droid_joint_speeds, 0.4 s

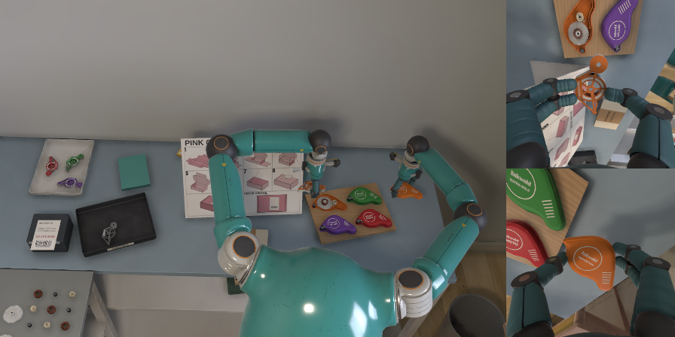R joints 98 56 -71 72 -91 88 -110, 609 -239 81, 1 -1 -100, 85 -53 1, 66, tips 0 -41 145, 12 39 147, -12 44 147. L joints 115 54 -76 104 -78 90 -85, 463 80 176, 0 0 -100, -94 -33 0, 36, tips 0 27 130, 12 -26 131, -12 -26 131. Torso joints 424. Base. Camera -644 71 1652, 61 11 -79, 23 -97 3

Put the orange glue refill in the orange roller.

[0.00, 0.00, 0.00, 0.01, 0.00, 0.00, 0.00, 0.60, 0.000, 0.000, 0.000, 0.000, 0.000, 0.000, 0.000, 0.000, 0.000, 0.00, 0.00, 0.00, 0.00, 0.00, 0.00, 0.00, 0.83, 0.000, 0.000, -0.003, 0.000, -0.002, 0.003, 0.000, 0.000, 0.000, 0.000, 0.042, -0.112, 0.124]
